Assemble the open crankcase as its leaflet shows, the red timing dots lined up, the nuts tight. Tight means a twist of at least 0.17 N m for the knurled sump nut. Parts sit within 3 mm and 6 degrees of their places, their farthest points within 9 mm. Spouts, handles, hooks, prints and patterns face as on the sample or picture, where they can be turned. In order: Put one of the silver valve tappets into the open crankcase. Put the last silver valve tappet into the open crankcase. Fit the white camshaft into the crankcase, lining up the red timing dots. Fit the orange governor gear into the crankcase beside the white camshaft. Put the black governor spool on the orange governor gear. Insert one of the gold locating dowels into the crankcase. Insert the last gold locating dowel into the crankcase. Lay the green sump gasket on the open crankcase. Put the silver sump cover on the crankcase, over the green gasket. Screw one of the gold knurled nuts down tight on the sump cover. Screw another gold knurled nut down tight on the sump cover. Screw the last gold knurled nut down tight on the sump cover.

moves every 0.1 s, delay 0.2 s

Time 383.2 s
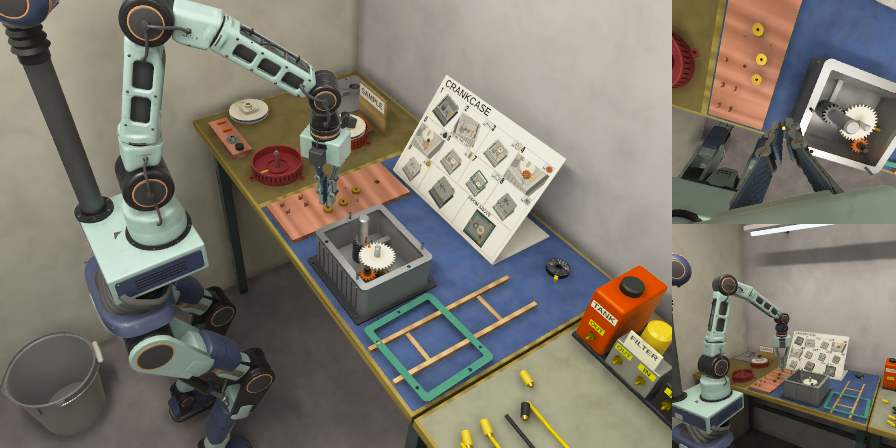C544 R494725506500600501590500457006e418611499

R501506469
R501508482
R500508493
R500506498
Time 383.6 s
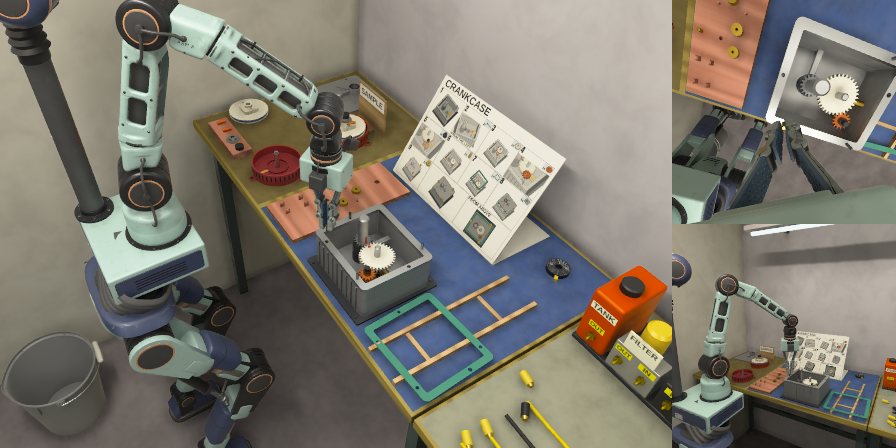C544 R495725488499600502590502457006e420611496

hold
hold
hold
hold
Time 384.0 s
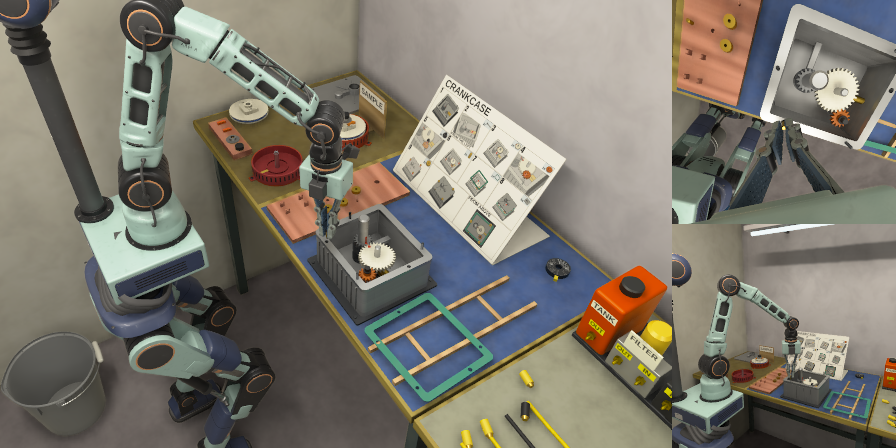C544 R495728486499600501590501457006e421612496

hold
R500502500
R499503500
R499505500499501500500
R499506501
R499506501
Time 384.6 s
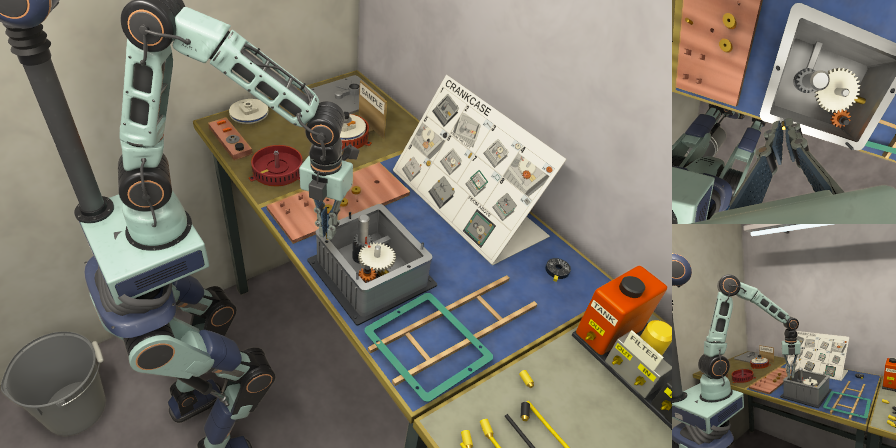C544 R495729486500600501590501457006e422612496

R499505500
R500505500
R500507500
R500509500500500501500
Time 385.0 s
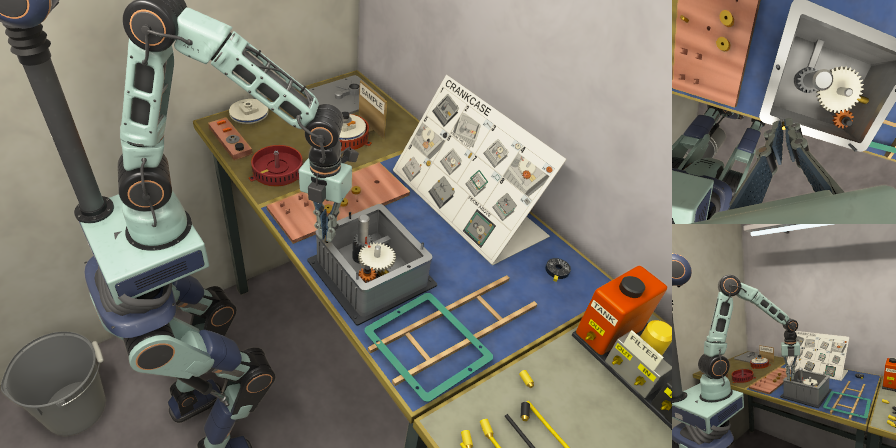C544 R494731486500600501590500457006e422612497

R500510500
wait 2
R500507500
R500504500
R499501499
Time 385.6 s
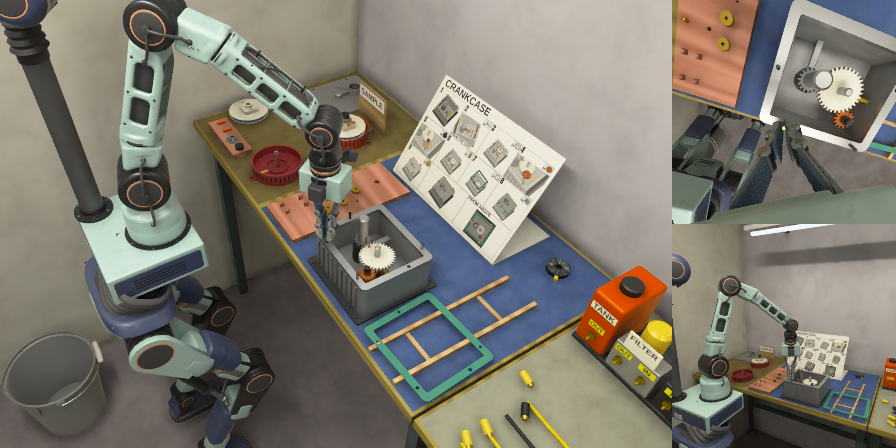C544 R494731486500600501590501457006e423612497

R499499499
hold
R500501500
R500504500
